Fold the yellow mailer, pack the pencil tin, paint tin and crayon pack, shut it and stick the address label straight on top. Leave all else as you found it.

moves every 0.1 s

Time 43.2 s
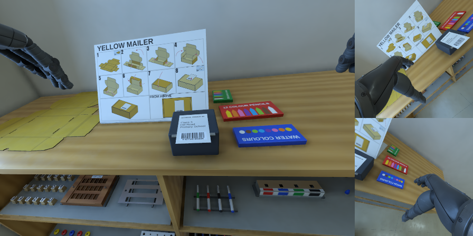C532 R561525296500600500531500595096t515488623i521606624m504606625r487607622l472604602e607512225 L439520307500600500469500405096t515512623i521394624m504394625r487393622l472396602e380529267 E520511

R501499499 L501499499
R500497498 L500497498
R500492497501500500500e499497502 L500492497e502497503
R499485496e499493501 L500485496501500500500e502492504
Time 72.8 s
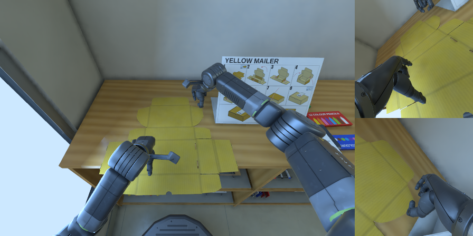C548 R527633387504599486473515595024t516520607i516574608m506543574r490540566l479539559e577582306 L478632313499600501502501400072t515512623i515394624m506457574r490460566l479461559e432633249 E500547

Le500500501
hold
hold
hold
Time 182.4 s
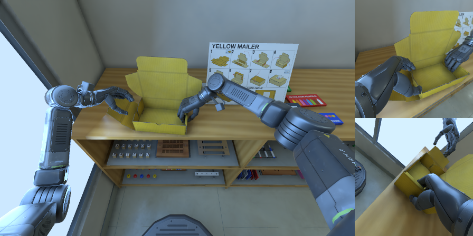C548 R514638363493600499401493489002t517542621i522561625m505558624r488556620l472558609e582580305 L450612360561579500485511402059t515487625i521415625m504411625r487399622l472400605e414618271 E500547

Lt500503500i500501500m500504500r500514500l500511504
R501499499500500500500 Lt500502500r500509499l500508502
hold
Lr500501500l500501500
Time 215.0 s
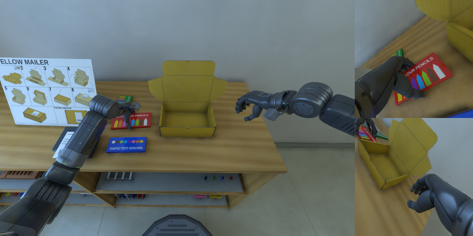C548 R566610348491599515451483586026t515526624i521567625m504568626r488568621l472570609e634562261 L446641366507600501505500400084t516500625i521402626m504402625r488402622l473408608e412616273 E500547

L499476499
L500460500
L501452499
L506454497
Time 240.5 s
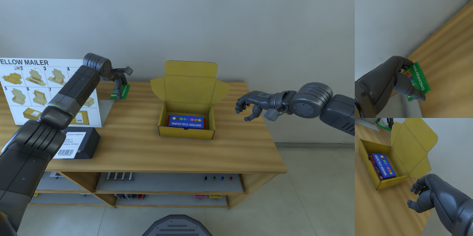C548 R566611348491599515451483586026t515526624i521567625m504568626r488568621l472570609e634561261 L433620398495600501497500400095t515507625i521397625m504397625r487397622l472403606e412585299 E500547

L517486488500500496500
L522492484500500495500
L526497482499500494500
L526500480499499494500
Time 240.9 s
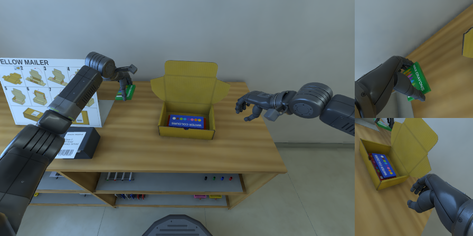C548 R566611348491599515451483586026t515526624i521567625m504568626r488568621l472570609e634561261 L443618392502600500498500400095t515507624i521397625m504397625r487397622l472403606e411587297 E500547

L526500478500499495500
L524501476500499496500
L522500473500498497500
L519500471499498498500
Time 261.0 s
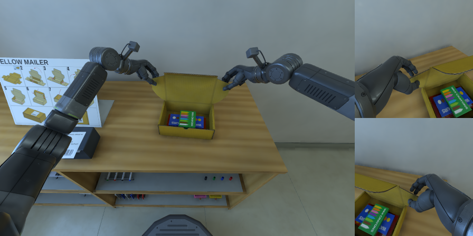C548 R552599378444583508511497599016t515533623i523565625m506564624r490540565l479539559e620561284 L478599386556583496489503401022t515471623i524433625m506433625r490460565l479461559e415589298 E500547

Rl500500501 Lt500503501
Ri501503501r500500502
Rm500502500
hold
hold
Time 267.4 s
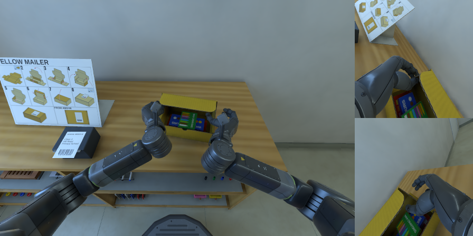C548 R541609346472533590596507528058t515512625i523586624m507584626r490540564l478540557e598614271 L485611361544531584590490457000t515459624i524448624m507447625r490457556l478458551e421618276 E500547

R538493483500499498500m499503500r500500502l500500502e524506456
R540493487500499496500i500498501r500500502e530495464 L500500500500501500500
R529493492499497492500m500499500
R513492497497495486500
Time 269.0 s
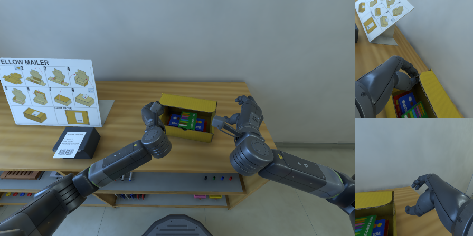C548 R551597341490567574559444559060t515509625i523584626m507584626r490540566l478539559e614600270 L485612361544531584590490457000t515459624i523448624m507447625r490457556l478458551e421618276 E500547

R494491500496493481500
R494491500496493481500
R494491500496493482500
R495491500496494482500e501487512
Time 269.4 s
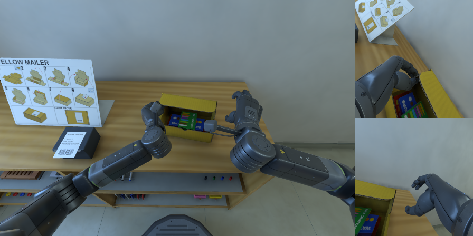C548 R549594341501572569537435567060t515509625i523584626m507584626r490540566l478539559e614596274 L485612361544531584590490457000t515459624i523448624m507447625r490457556l478458551e421618276 E500547

R494491501495493483500e499486514
R491491502494493484500e497487516
R487490504491493488500
R481488507489494492500
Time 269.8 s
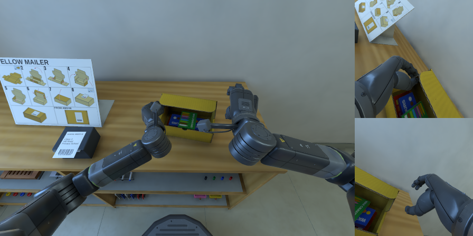C548 R547591342510576564519436574060t515509625i523584626m507584626r490540566l478539559e613591280 L485611361544531584590490457000t515459624i523448624m507447625r490457556l478458551e421618277 E500547

R476487510486494497500
R472486513483494500500e475484533
R472488513481495502500e474482532
R474491513481497503500e472485528
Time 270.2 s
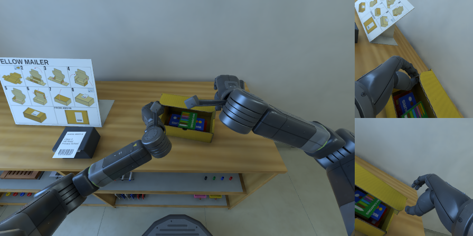C548 R535587346506590543511457589060t515509625i523584626m507584626r490540566l478539559e603585293 L485611361544531584590490457000t515459624i523448624m507447625r490457556l478458551e421618276 E500547

R476496511480498503500e472490523 L500500499
R479500511480499503500
R481502510480499503500
R482504510480500503500e479487516
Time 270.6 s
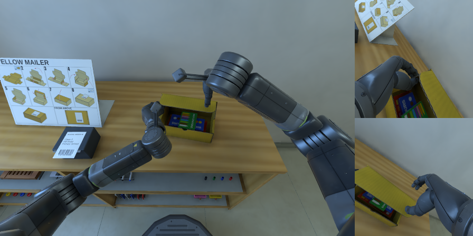C548 R527588350502599516511484598060t515509625i523584626m507584626r490540566l478539559e592582301 L485612361544531584590490457000t515459624i523448624m507447625r490457556l478458551e421618276 E500547

R483504510480500502500e484477516
R483504510481500502500e488473514
R483504510481500503500e486473513 Lt506459474i496516492m498521487
R484505510481500503500e483475512
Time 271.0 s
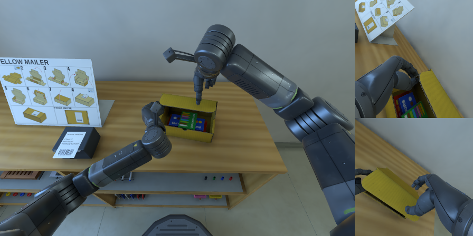C548 R520590353499599488511512599060t515509625i523584626m507584626r490540566l478539559e586572307 L485611361544531584590490457000t515459624i523448624m506447625r490457556l478458551e421618276 E500547

R486506509483500502500e483480510
R489509507487500501500e489485506
R493513504493500501500e496490503 Li496517492m499520488
R497516503497500501500e502496500
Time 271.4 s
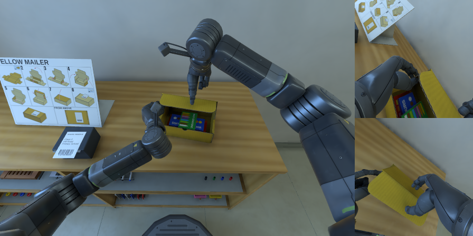C548 R516594355497596472511528595060t515509625i523584626m507584626r490540566l478539559e581566309 L485612361544531584590490457000t515459624i525448624m506447625r490457556l478458551e421618276 E500547

R500513501 Li496516492
R501506500 Li494513493
Li495516492
Li498519491
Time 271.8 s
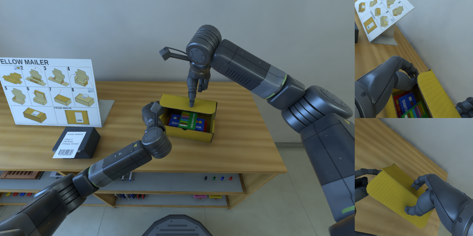C548 R516597356497596472511528595061t515509625i523584626m507584626r490540566l478539559e582566309 L485612361544531584590490457000t515459624i525448624m506446625r490457556l478458551e421618276 E500547

Li495515493
R500500499 Lt504468482i496511495m499516491
R500500498501501500500 L500500500500503500500t502488496i501505498m500506498
R500501497502502500500 L499501500501504500500t501501500i504500500m501500500
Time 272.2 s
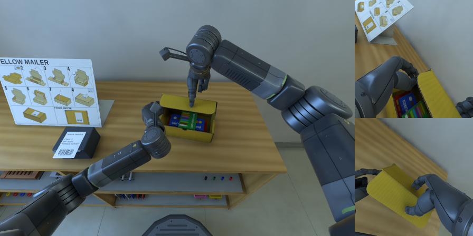C548 R516597356497596472511528595061t515509625i523584626m507584626r490540566l478539559e582566309 L485612361545531584589490456000t515460624i524448625m506446625r490457556l478458551e421618276 E500547

R500501496503502499500 L499501500501505500500t500501500i502499500m500499500
R499501496 L500500500501505500500t500501500i501498500m500498500
R499501496502502500500 L500500500501505500500t500501500i501498500m499497500
R499501495502502500500 L500500499502505500500t500505500i500494500m500494500r500501501l500501501
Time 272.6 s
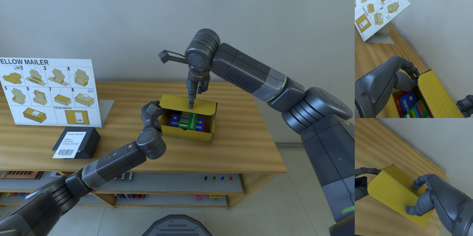C548 R516598354496597476514525596060t514510625i523584626m507584626r490540566l478539559e582567309 L485612361551530581586491449004t516463624i526445625m506443625r490457556l478458551e417617275 E500547

R500501495503502500500t501501499 L498498494502505500500t499511500i500487500m500489500r500500503l500500503
R500500495503502499500 L496496488501505501500t499515500i499483500m500485500r500502506l500501504
R500501495 L494492481501504502500t500517500i499482501m500483500r500501503l501502506
R499501495502502500500t501499500 L490491477501503503500t500518500i498483501m500482500r500503504
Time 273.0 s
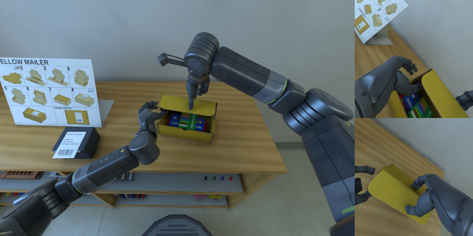C548 R516599353497598479517521596059t515511624i524585626m507585626r490540566l478539559e583568308 L484611356555529578583494444041t515480624i525425625m506425625r490459561l478460557e412616272 E500547

R499501496502502500500 L477491482501502502500t500515500i499486500m500486500r500502504l500500502
R499501496502502500500 L464493491500502501500l500500502e462483485
R499501495502502499500t500499501 L458494501500503502500e457476487
R499501495502502499500t500499501 L462495508500504504500r500499501e462474490
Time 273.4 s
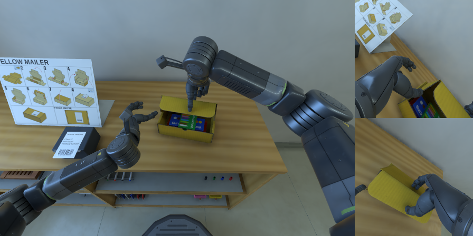C548 R515599352497598482520518596061t515509624i524585626m507585626r490540566l478539559e583568308 L470609353557531576581496441064t515492624i524414625m506414625r490461565l478460559e399611266 E500547

R500501496502502500500 L477496515500508508500i499500500r500499501e473476498
R500500496502501500500m499498499 L493497519499511513500e484477508
R501501496502501500500i501498500 L502498522499513515500e491479515
R501501496502500500500i500499500 L504498522499513515500e493479516
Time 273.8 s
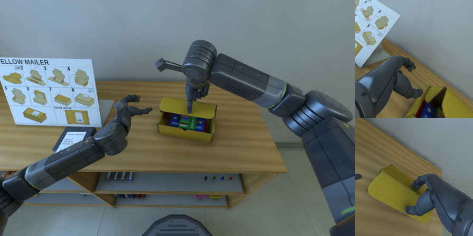C548 R515600351497599485521516596061t515509625i524585626m506585625r490540566l478539559e584569308 L467609360561540568572507431064t515493624i523414625m506414625r490460566l478460559e391602268 E500547

R501502497502500499500t500505500i500497500m500497500r500500499 L504498522499513515500l501501500
R500501497502500499500t500507500r500500497l500500498 L504497521499513515500
R500502497i500497500m500497500 L504497522499513515500
R500502497502500500500r500500497l501500497 L504498522498513515500
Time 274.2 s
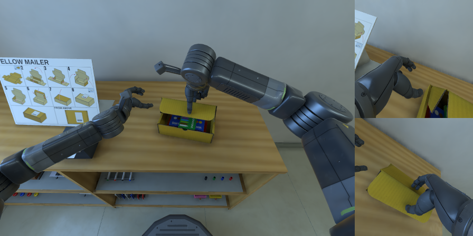C548 R515601351498599487521513597056t515513625i524584626m506584625r490540563l478539557e584569308 L469609370563556554553520418064t515493624i523414625m506414625r490460566l479461559e390594275 E500547

R501502497502500500500t500505500i500496500m500496500r500500497 L505498522498514515500
R501501497502500500500t500503500i500497500m500497500l501501498 L505498522499514515500
R501501498502500500500t500501500i500498500m500498500r500501498l500501498 L505497522499513515500
R500501498502500499500t500499500i499500500r500501499l500500499 L505497522499513515500e506471523
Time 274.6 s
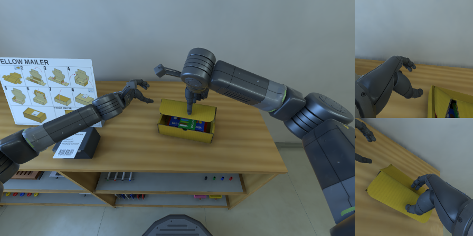C548 R515601350498599490522510597054t515514625i524582626m506583625r490541561l479540555e584570307 L470609378560568543535526410064t515493624i523414625m506414625r490460566l479461559e391585282 E500547

R500502497m500499500r500500501l500500501 L505497521499513515500
R500501497502500500500t500499500 L505498521499513515500
R501501497502500500500r500500502l500500502 L506498522499513515500
R501501497502500500500t500499500r500500502l500499502 L505498522499513515500
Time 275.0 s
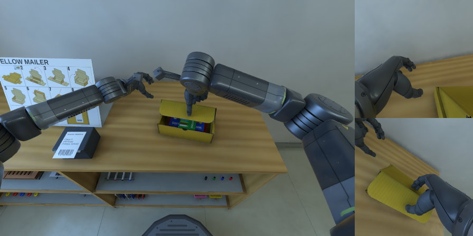C548 R515602349499600493522507597055t515513625i523583626m506583625r490541562l479540556e585570307 L472610387550581530509530405064t515493624i523414625m506414625r490460566l479461559e394573291 E500547

R501502497502500500500m501500500 L505497522499513515500
R500502497502500500500t500499500 L506498522499513515500
R500501498502500499500r500500501 L510500521498512514500
R500501498502500499500i501500500 L514503520497511513500
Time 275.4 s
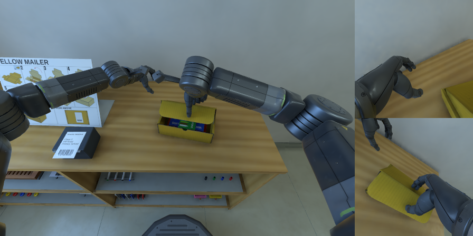C548 R515603349499600495522505598055t515512625i523583626m507583625r490541563l479539557e585571307 L474610395539590521489528405064t515493624i523414625m506414625r490460566l479461559e403562300 E500547

R501501497502500500500i501499500m499499500l500500501 L525510519494508510500e544490523
R501502497502500500500 L536517517492505507500e553501523
R501502497502500500500i500499500 L546522512491502504500e559510521
Rm500499500 L550524507492500503500e560515515
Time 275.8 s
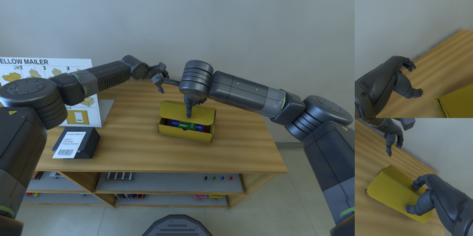C548 R515603348499600498522502598055t515512625i524582626m506583625r490541564l478539558e585571307 L488618402530595507478514403064t515493624i523414625m506414625r490460566l479461559e423561309 E500547

R500501498502500499500r500500501 L552520498495499502500e551511509
R500501497502500499500 L553517489e541507505
R499502497502500500500 L551515483499500500500e533504503
R500502497503500500500 L546513481
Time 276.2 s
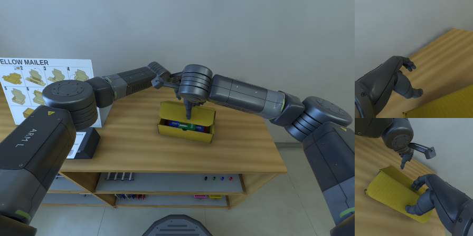C548 R514604348500600501522499598056t515512625i524582626m506582625r490541565l478539558e585572306 L509625398529596504478510403064t515493624i523414625m506414625r490460566l479461559e440564312 E500547

R499504497506500499500 L528510481
R499506497509500498500 L510506483
R499510498513500496500 L499502489
R500513500516500496500
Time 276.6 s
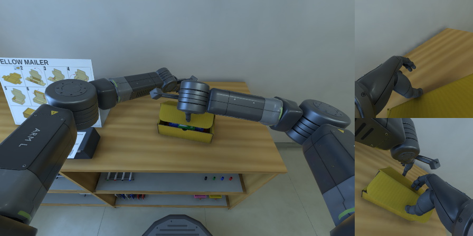C548 R514606348503599512521488597056t515511625i524582626m506582625r490541565l478539558e585574306 L514628393529596504479510403063t515492625i523414625m506414625r490460566l479461559e441564312 E500547

R501515503516500496500t500499500i500502500m500502500e501507498
R502515507513500497500t500501500i499500500m501500500e501506498
R502514511t500499500i500502500m500502500r500500501l501500501e501505498 Lt500503499
R503512514502500500500t499500500e502504498
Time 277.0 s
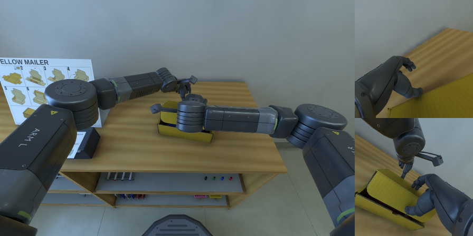C548 R515613351507596528520471594061t515507624i524583626m507583625r490541565l479539559e585576305 L514628393529596504479510403061t515490624i523414625m506414625r490460566l479461559e441564312 E500547

R503507510 Lt500504499
R502503505 Lt499505500
Rt500505500 Lt499506500
Rt500506500
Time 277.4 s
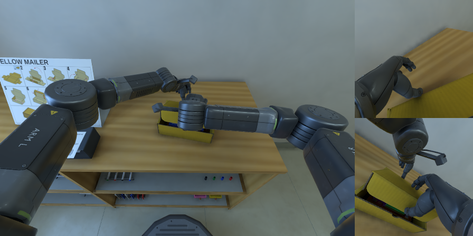C548 R516614353506596527520472594064t515505624i524584626m506584625r491541566l479539559e586577305 L514627393529596503479510403062t515491624i523414625m506414625r490460566l479461559e441564312 E500547

Rt500507500 Lt499506500
R500502499503501499500t500507500
R499507494507501498500t500508500 Lt499506500
R498511490508500498500 L497495502
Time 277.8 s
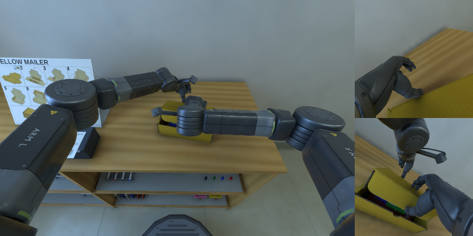C548 R515616352508594532521467592061t515508624i524584626m506584625r490541566l479539559e585578305 L514627393529596503478510403064t515493625i523414625m506414625r490460566l479461559e441564312 E500547

R498511488503500500500t500507500 L493487507
R498508489495500501500 L483478512501500500500
R498506490488500503500r499499500 L470472514t500498500
R498504492482500504500 L461471513t500496500
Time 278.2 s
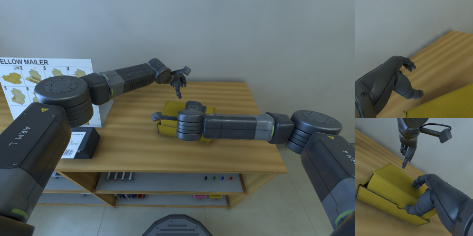C548 R515619348506597524521475595060t515513624i524587625m506589625r490540566l479539559e585580304 L505619398529596504479511403067t515496624i523414625m506414625r490460566l479461559e438561312 E500547

R498503496480500504500i499496500m500494500e501496501 L458472510500501500500
R499502499481500504500t500497500i499496500m500494500e501495501 L459475502500503500500
R499503500482500505500t500496500m500493500 L459480491501504501500
R499505499483500504500t500496500i500499500m500493500 L461486479502506501500e453489487
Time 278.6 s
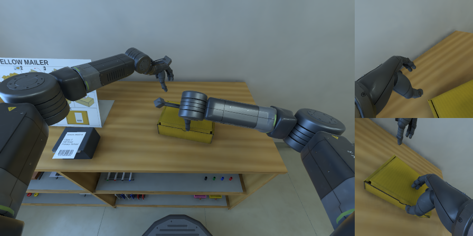C548 R514621347500600501522499598057t515512624i523583626m506586625r490540566l479539559e586579304 L491611399529596504475511404064t515493624i523414625m506414625r490460566l479461559e425558310 E500547

R500507499486500503500i501501500 L463491469502508502500e450490483
R500502499492500502500 L464494463502509502500e449494478
R500492497499500501500t500499500 L464496460502510502500e451497475
R499483496504500499500m500503500 L464496460501510502500
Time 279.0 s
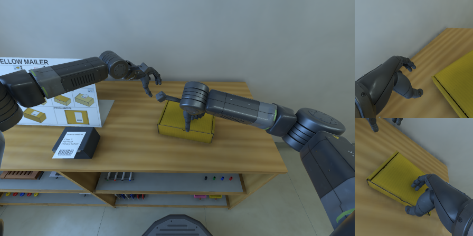C548 R514620346498599490522511597057t515510624i524584625m506581625r490540566l479539559e586579304 L474608384526596504463514408064t515493624i523414625m506414625r490460566l479461559e404554301 E500547

R500478496506500499500 L464496460501510502500
R500478496507500499500m500503500 L472496468501508501500
R500478496507500499500 L486498482500505501500
R500483497505500499500m500501500 L498500494
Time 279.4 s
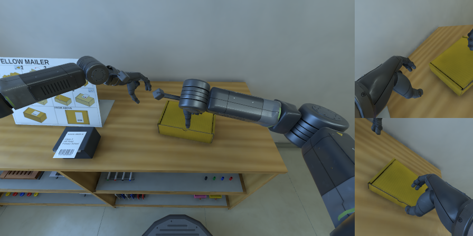C548 R514612345499600499522501598059t515510624i524584625m506584625r490540566l479539559e586576306 L465607374525597503454515412064t515493624i523414625m506414625r490460566l479461559e392554292 E500547

R501491498503500499500
hold
hold
hold
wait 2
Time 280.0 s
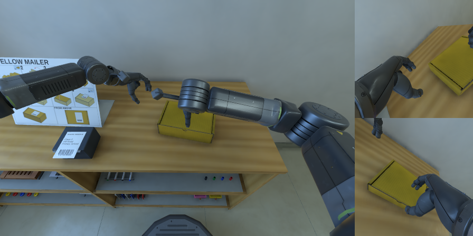C548 R514611345500600500522500598059t515510624i524584625m506584625r490540566l479539559e586575306 L465608374525597502454514412064t515493624i523414625m506414625r490460566l479461559e392555292 E500547

R502499499 L502498499
hold
hold
hold
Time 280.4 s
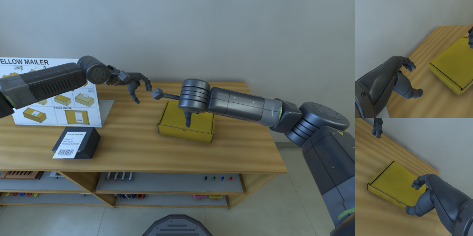C548 R514611345500600500522500598059t515510624i524584625m506584625r490540566l479539559e586575305 L465608374525597502454514412064t515493624i523414625m506414625r490460566l479461559e392554292 E500547

R515496494503496500500 L491498477506497500500t500497500i500503500m500503500
R530494488506491500500e539494484 L481497455511494500500t500492500i500509500m500508500
R544495485507487500500e555491473 L475495441514493500500t500488500i500513500m500512500
R550497485505485500500 L476494440515493499500t500489500i500512500m500512500
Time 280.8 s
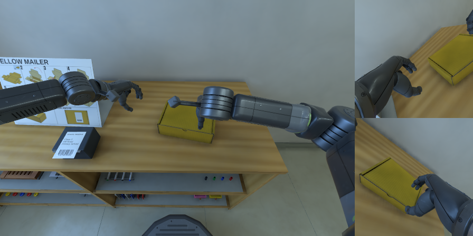C548 R527609341500600508509492599059t515510624i524584625m506584625r490540566l479539559e599573300 L458606358524595519461527412045t515484624i523425625m506424625r490460566l479461559e380554279 E500547

R554500488504484500500 L474496444515492499500t500490500i500510500m500511500
R553501489504484500500 L472499448514492499500t500492500i500504500m500505500
R553502489504484500500 L467500452513492499500t500497500i500503500m500504500
R552501489504484500500 L462501455513492499500t500497500
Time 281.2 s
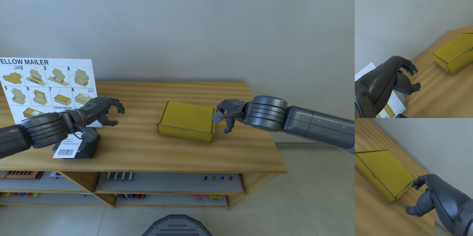C548 R547610337498599513487487598059t515510624i524584625m506584625r490540566l479539559e623570279 L445606338522589540471545415029t515476625i523432625m506432625r490460566l479461559e368559253 E500547

R549500489504485500500 L460502461512492499500t501493498i500504499m500504499
R547500490504486501500 L459503466511492498500t500498500i500501500m501500500
R533500493503490501500 L459504470511492498500m500499500
R516500498 L458505472511492498500e501486448
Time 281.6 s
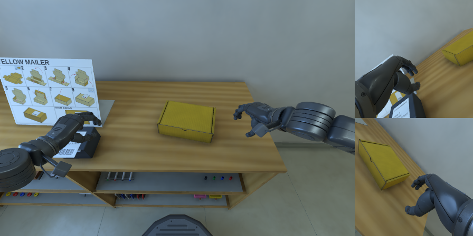C548 R563610334495598517471482594059t515510624i524584625m506584625r490540566l479539559e636563257 L428607326519581556482559421026t515473624i523433625m506433625r490460566l479461559e364554230 E500547

L457506471510492498500
L455507469511491498500
L458509464511490499500
L465509458510490500500
